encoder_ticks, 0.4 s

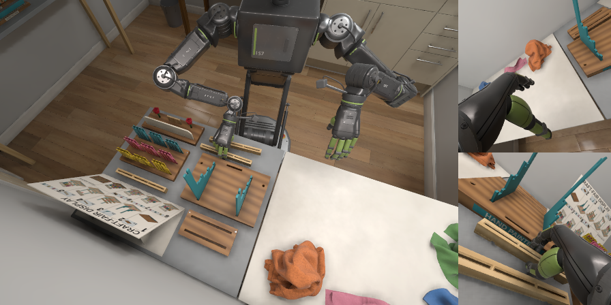R joints 67 38 -106 123 6 -91 108, 445 -127 26, 27 -5 -96, 95 -16 27, 25, tips 15 26 124, 24 66 125, 6 67 126, -10 40 66, -21 39 60. L joints 52 56 -31 129 57 -101 50, 435 250 235, 0 0 -100, -100 0 0, 96, tips 15 12 123, 21 -106 124, 4 -106 125, -13 -107 122, -28 -104 102. Torso joints 416. Base. Camera 870 13 876, -45 -13 -88, -21 98 -3
2813,2475,840,3442,2119,1017,3276,25,15,26,124,24,66,125,6,67,126,-10,40,66,-21,39,60,2644,2682,1691,3520,2693,893,2617,96,15,12,123,21,-106,124,4,-106,125,-13,-107,122,-28,-104,102,416,0,0,2048

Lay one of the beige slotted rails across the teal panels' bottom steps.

2812,2475,839,3442,2117,1017,3277,15,15,31,124,24,61,125,6,61,126,-10,40,66,-21,39,59,2645,2683,1691,3520,2694,893,2617,96,15,12,123,21,-106,124,4,-106,125,-13,-107,122,-28,-104,102,416,0,0,2048
